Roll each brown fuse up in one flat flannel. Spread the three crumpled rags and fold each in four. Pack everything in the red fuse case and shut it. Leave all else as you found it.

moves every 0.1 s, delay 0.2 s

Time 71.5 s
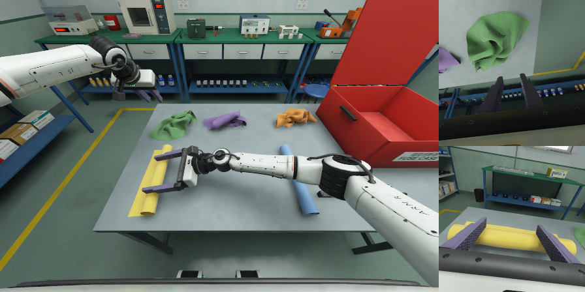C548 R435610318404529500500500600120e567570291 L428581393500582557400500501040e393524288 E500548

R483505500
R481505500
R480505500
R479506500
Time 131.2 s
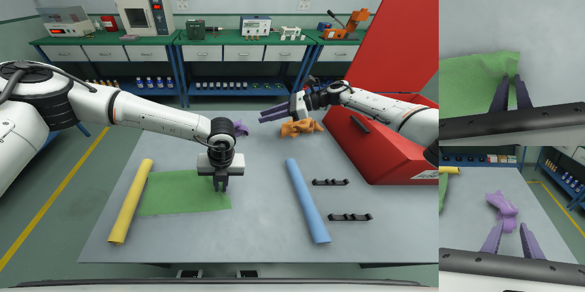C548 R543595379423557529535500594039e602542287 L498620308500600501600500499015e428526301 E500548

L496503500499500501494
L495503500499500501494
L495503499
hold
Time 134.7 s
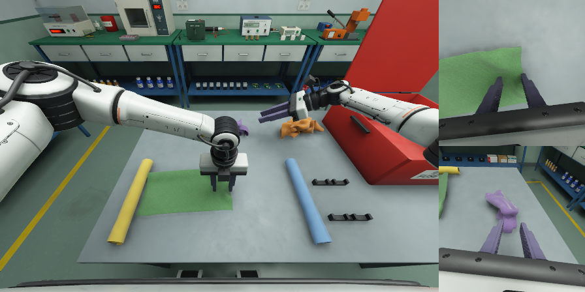C548 R543595379423557529535500594039e602542287 L501619308500600500600500500044e431526302 E500548

L497490500500500500508
L495484500
L494480500500500500509
L494480500
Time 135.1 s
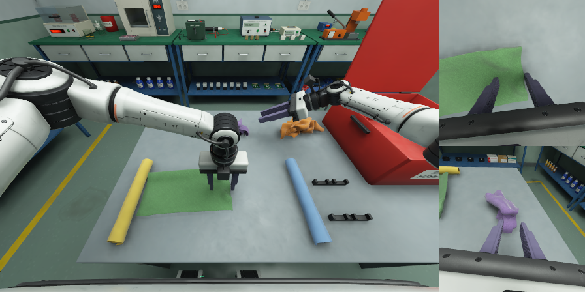C548 R543595379423557529535500594039e602542287 L500615308500600500600500500061e429524301 E500548

L494484501
L497491500
hold
hold
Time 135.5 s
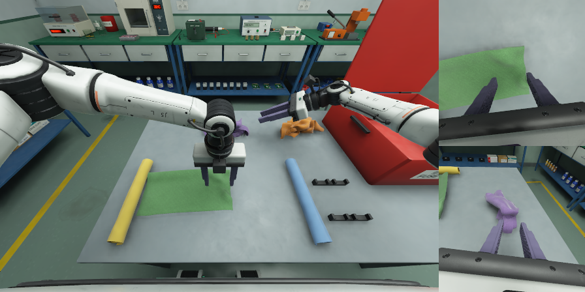C548 R543595379423557529535500594039e602542287 L497608308500600500600500500070e426520300 E500548

hold
L488502500500500500506e490497498
L476504500500499500513e477495495
L468504500
L464505499500499500507
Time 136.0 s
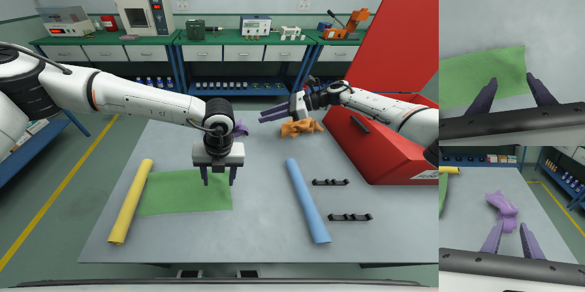C548 R543595379423557529535500594039e602542287 L494609308500600500600500500071e421519299 E500548

L463506499499498500500
L466506500499498500507
L473507500
L479508499
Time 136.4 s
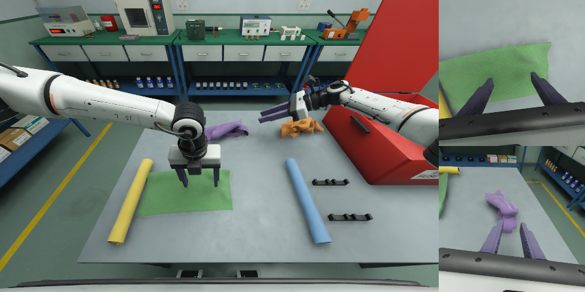C548 R543595379423557529535500594039e602542287 L478611308501600500600499502096e407520295 E500548

L487510500
L493512500
L496512500
L498511500
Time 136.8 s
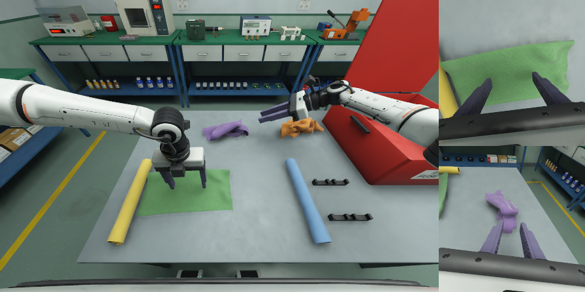C548 R543595379423557529535500594039e603542287 L471615308501600500600499503096e401522293 E500548

L499509500
L500507500
L500505500
L500503500
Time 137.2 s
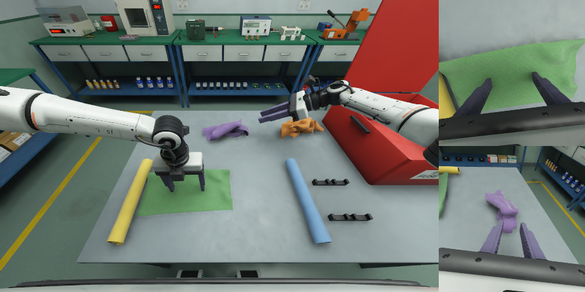C548 R543595379423557529535500594039e602542287 L470620308500600500600500503096e402525293 E500548

hold
L500503500500500500492
hold
hold
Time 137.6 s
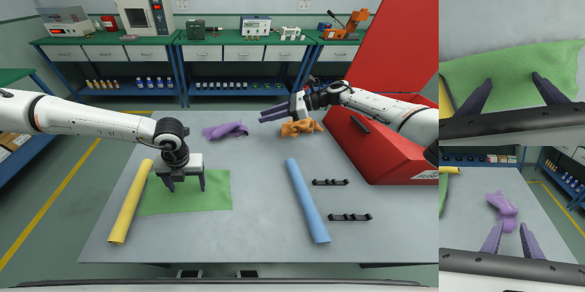C548 R543595379423557529535500594039e602542287 L470620308500600500600500503096e402525293 E500548

hold
L500503500500500500493
hold
hold
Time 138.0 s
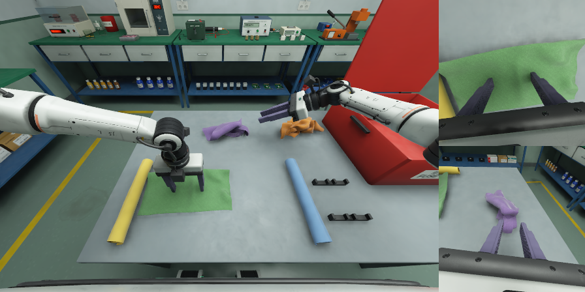C548 R543595379423557529535500594039e602542287 L470620308500600500600500503082e402525293 E500548

hold
L499503500500500500493
hold
hold
hold
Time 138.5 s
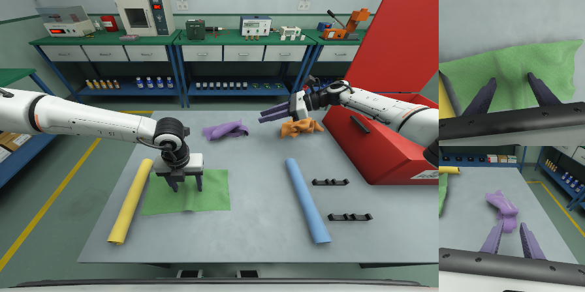C548 R543595379423557529535500594039e602542287 L470620308500600500600500503075e402525293 E500548

L499503499500499500493
hold
hold
hold
L500503499499500500493
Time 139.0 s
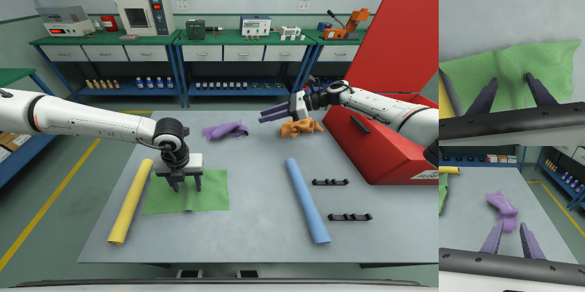C548 R543595379423557529535500594039e602542287 L470620308500600501600500503068e402525293 E500548

hold
hold
hold
L500503500500500500493
hold
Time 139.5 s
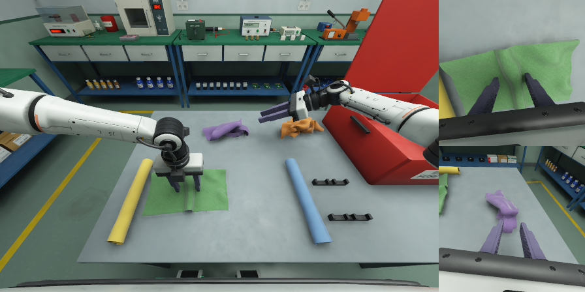C548 R543595379423557529535500594039e602542287 L470620308500600500600500503061e402525293 E500548

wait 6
L499503499500500500493
hold
hold
L499503500499500500504
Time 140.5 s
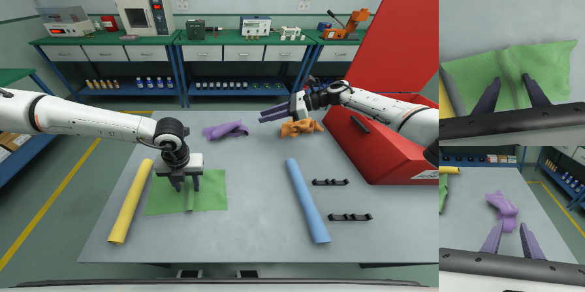C548 R543595379423557529535500594039e602542287 L470620308500600501600500503055e402525293 E500548

hold
hold
hold
L500503499500500501492
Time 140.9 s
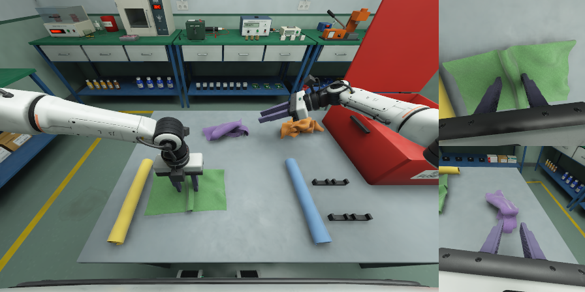C548 R543595379423557529535500594039e602542287 L470620308500600500600500503049e402525293 E500548

hold
L499503500500500500500
hold
L499503499
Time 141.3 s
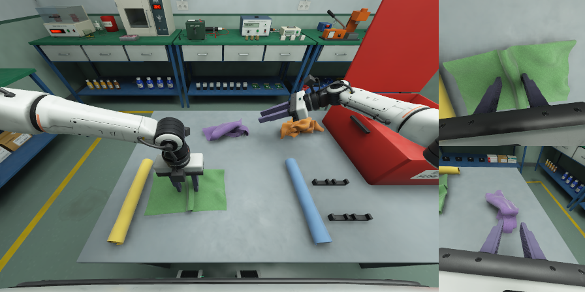C548 R543595379423557529535500594039e602542287 L470620308500600500600500503041e402525293 E500548

hold
L499503499500500500492
hold
hold
hold
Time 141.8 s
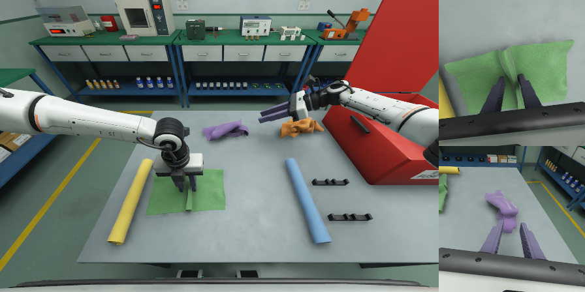C548 R543595379423557529535500594039e602542287 L470620308500600501600500503034e402525293 E500548

L499503499499500501493
hold
hold
L499503500500500500500
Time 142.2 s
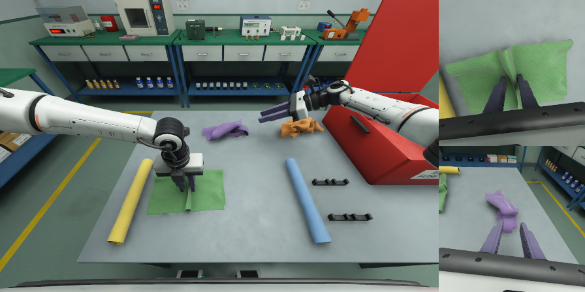C548 R543595379423557529535500594039e602542287 L470620308500600500600500503027e402525293 E500548

L499503500500500500492
hold
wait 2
L499503499500500500493
hold
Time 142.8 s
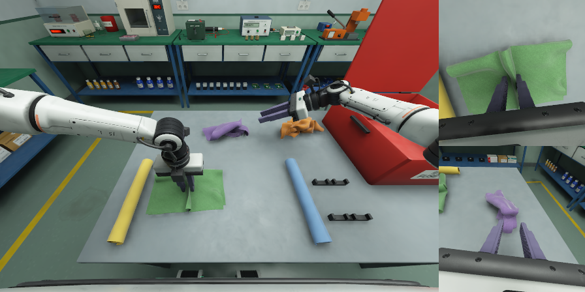C548 R543595379423557529535500594039e602542287 L470620308500600500600500503020e402525293 E500548

hold
hold
L499503499499500500493
L499503499499500500493
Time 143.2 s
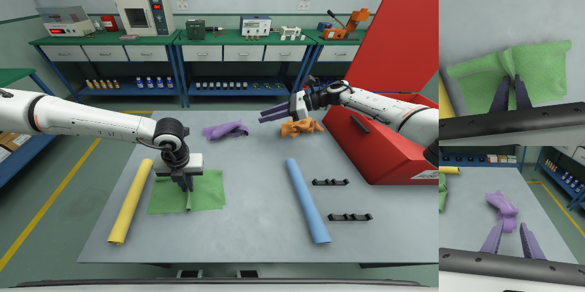C548 R543595379423557529535500594039e602542287 L470620308500600501600500503014e402525293 E500548

L499503499500500501495
hold
hold
hold
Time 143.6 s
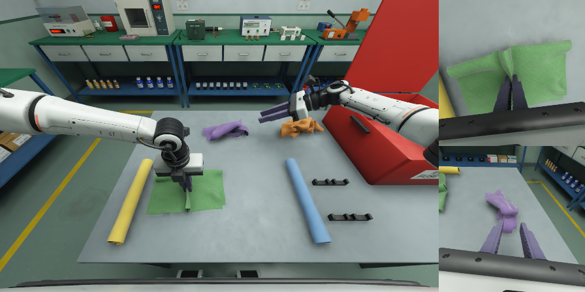C548 R543595379423557529535500594039e602542287 L470620308500600501600500503003e402525293 E500548

hold
hold
L499503500499500500500
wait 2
L499499499
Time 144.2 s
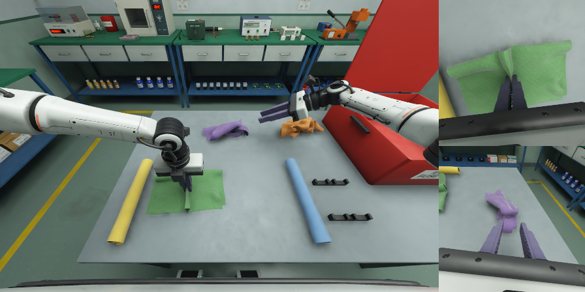C548 R543595379423557529535500594039e602542287 L470620308500600500600500503003e402525293 E500548

L499494499
L500490500
L500487500
L500486500e499489498
L500486500
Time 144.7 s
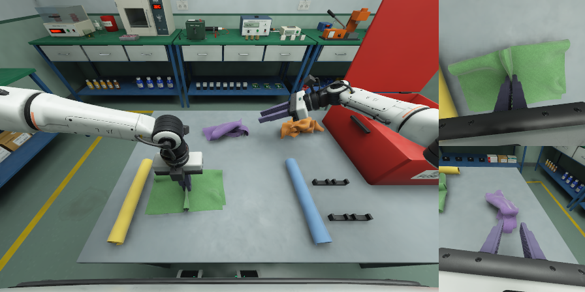C548 R543595379423557529535500594039e602542287 L470617308500600500600500503003e401523293 E500548

L500487500
L500488500
L500490500
L500492500
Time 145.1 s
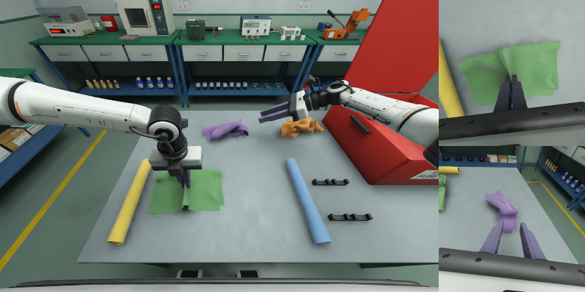C548 R543595379423557529535500594039e602542287 L470611308500600500600500503003e401519292 E500548

L500496500
hold
hold
hold
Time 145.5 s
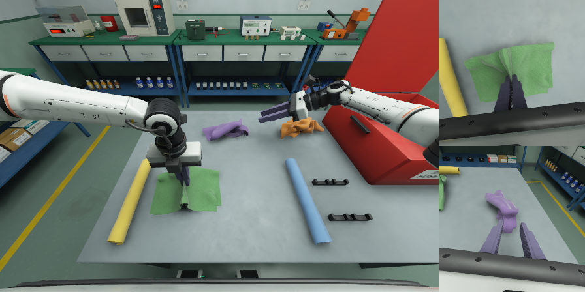C548 R543595379423557529535500594039e602542287 L470608308500600500600500503003e400518291 E500548

L501495500
L502489500500500499500
L503485500
L503483500500500499500
L503482500500500498500
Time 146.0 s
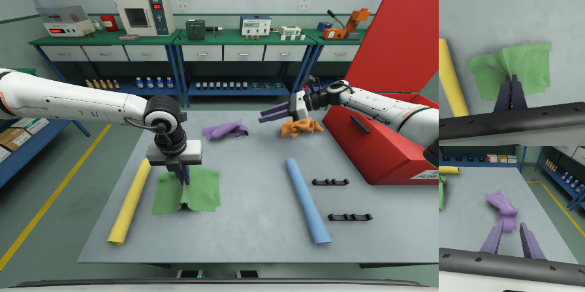C548 R543595379423557529535500594039e602542287 L470605308501600500600499503003e400516291 E500548

L503481500
L503480500500500499500
L503481500500500499500
L503481500500500498500
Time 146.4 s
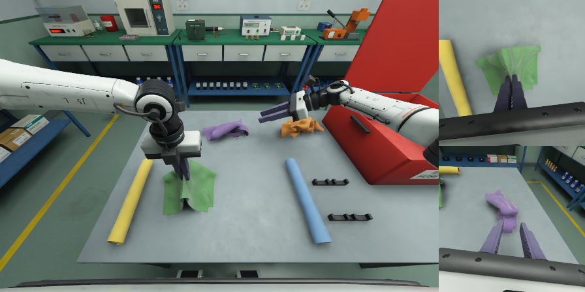C548 R543595379423557529535500594039e603542287 L472597308503600500600497503003e399513289 E500548

L503482500
L503483500499500499500
L503485500500500499500
L502487500500500499500e499492497
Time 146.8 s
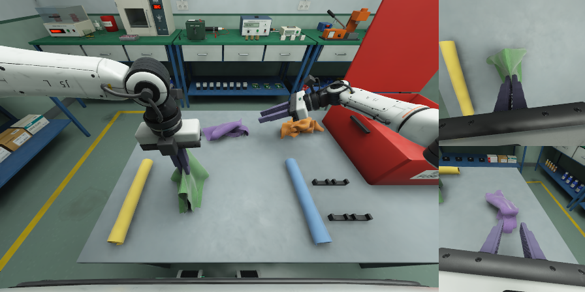C548 R543595379423557529535500594039e603542287 L473589308505600500600495503003e398510288 E500548

L501490500500500499500e499493497
L501494500
hold
hold
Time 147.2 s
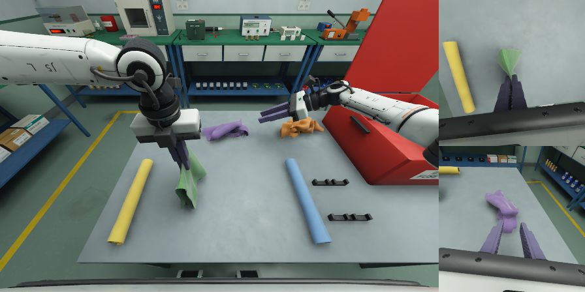C548 R543595379423557529535500594039e602542287 L474584308507600500600493503003e398508287 E500548

hold
hold
hold
hold
